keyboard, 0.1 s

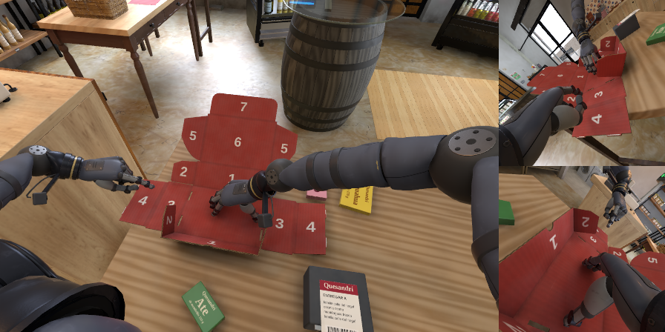R -41 607 334, -3 100 1, -98 -3 20, 96, tips 15 -14 122, 21 106 124, 4 107 125, -12 107 122, -29 105 102. L -334 576 397, 33 94 7, -92 34 -19, 0, tips 33 -78 95, 29 -110 121, 5 -40 64, -10 -37 59, -22 -37 55. Base. Head 20 50. Camera 1422, 0 76 65, 100 0 0

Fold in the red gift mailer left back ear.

R> x6 L> d2 f7 w16 l1
